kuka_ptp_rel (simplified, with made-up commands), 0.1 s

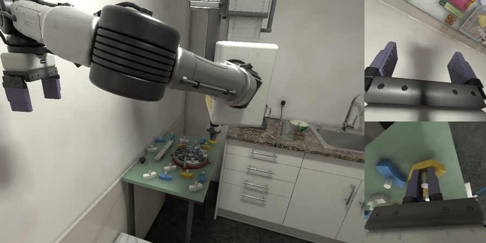R joints 5 80 -111 78 -96 -16 134, -50 -647 885, 0 0 -100, -83 56 0, 13. L joints 114 57 -101 95 103 -98 38, 525 358 1427, 0 0 -100, 0 100 0, 94. Torso joints 605. Base. Camera 183 814 1572, 1 -93 -36, -100 -3 6

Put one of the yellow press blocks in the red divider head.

R: PTP_REL {A1 0.97, A2 1.90, A3 0.69, A4 4.09, A5 11.26, A6 1.13, A7 -11.02}
R: GRIP(0.0)
